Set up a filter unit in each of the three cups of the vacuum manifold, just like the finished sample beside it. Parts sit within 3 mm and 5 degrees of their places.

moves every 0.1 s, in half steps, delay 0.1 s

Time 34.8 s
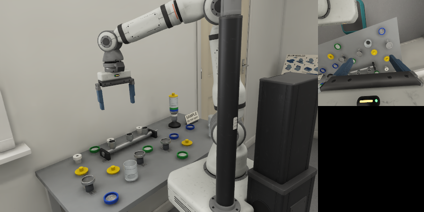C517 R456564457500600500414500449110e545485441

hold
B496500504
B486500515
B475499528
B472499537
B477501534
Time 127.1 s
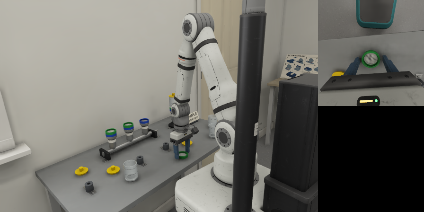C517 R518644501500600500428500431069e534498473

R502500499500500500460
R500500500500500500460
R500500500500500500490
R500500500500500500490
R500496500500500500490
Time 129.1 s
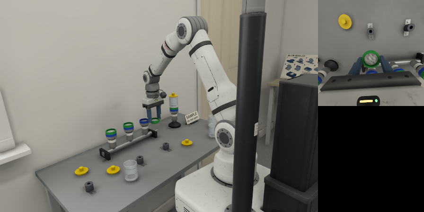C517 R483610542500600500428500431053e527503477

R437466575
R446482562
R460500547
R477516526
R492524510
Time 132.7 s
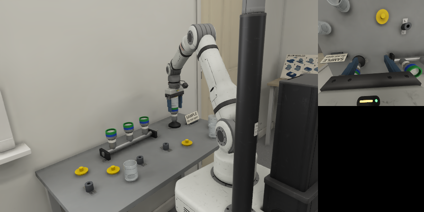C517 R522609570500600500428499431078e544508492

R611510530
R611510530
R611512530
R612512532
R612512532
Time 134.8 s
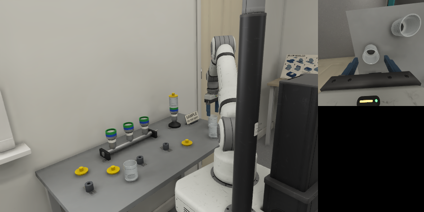C517 R574627586500600500428500431075e566521506

R500540500500500500497
R500532500
R500522500
R500510500
hold
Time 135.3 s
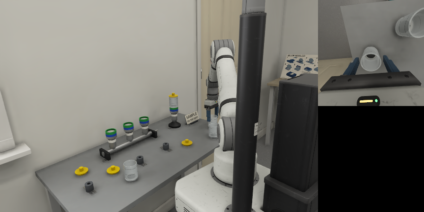C517 R574634586500600499428500431072e567524509

R500500500
R500500500501500502497
hold
hold
hold
R500500500500500500497
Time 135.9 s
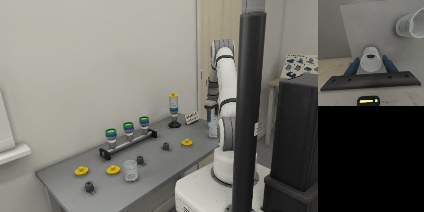C517 R574634586500600500428500431069e567524509

hold
R500500500500500500497
hold
R500500500500500500497
hold
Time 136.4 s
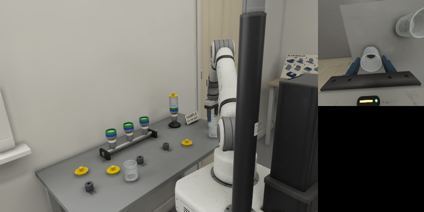C517 R574634586500600500428500431060e567524509

R502500499500500500497
hold
R500498500500500500497
hold
R500498500500500500497
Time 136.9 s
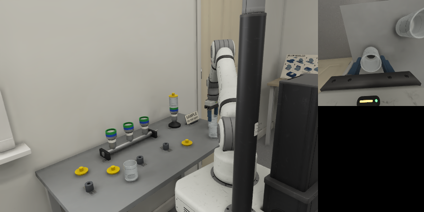C517 R574634586500600500428500431055e567524509

hold
R497490499
R491474497
R470460492
R439452482
R411452474
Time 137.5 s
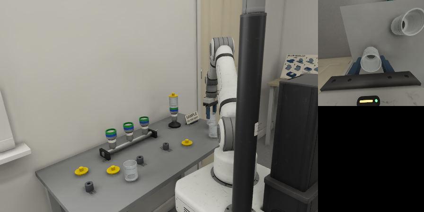C517 R571628584500600500428500431055e565522507

R397454471
R396456470
R395458471
R395458471500500500500
R395460471
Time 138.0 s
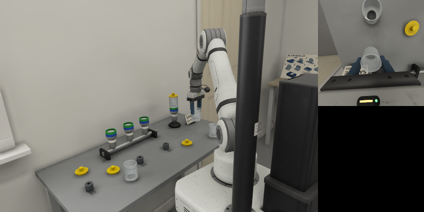C517 R542616576500600500428500431055e551511496

R395458471
R395458471
R395458471
R395458471
R395460471
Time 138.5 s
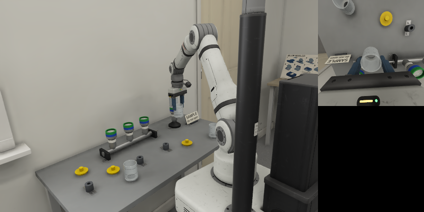C517 R518607570500600500428500431055e542507490

R395460471
R396458470
R395458471
R395460471
R395460471
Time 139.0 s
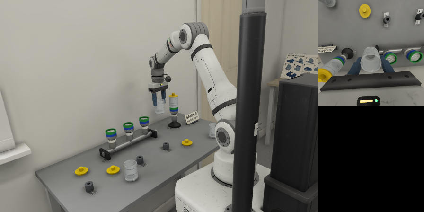C517 R488595561500600500428500431055e530506484

R403468472
R417484475
R444504483
R473520492
R493524497
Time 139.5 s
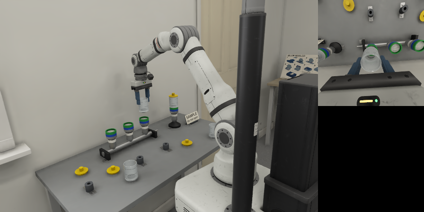C517 R471593556500600500428500431055e522509483

R500522500
R500512500
hold
hold
R500500500
hold
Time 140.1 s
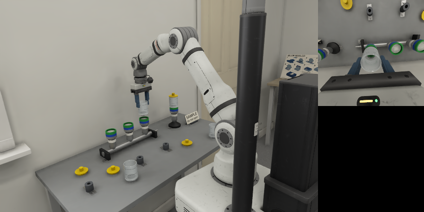C517 R471596556500600500428500431055e521509483

hold
hold
R502512499
R502526499
R500528500
R500518500
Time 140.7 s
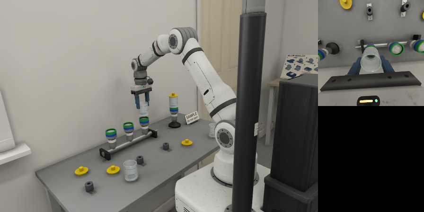C517 R471599556500600500428500431055e521510484

R500514500
R502512499
R500510500
R500506500500500500511
hold
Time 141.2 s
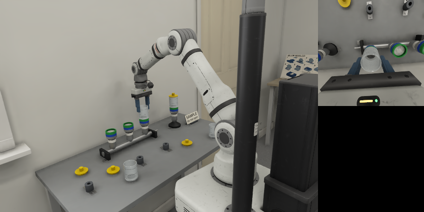C517 R471603556500600500428500431055e520511485

hold
hold
R502496499
R500480500
R502462499
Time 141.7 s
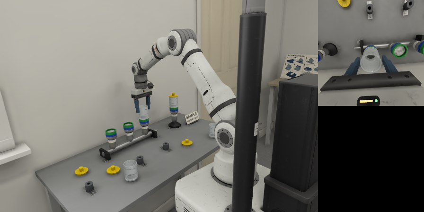C517 R471603556500600500428500431066e520511485

R507442500
R520436498500500500504
R554452497
R585478497500500500505
R608504494
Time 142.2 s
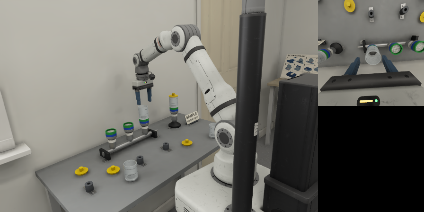C517 R478591555500600500428500431071e527504480

R612520493
R614526492
R613526495499500498504
R613526495
R613528495
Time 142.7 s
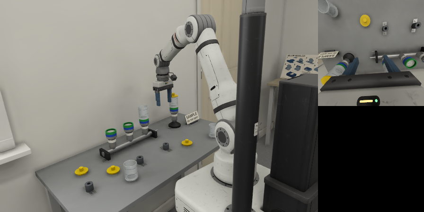C517 R503595554499600500428499431075e538499477

R614526492
R614526492
R612526493
R613528495500500500503
R613528495
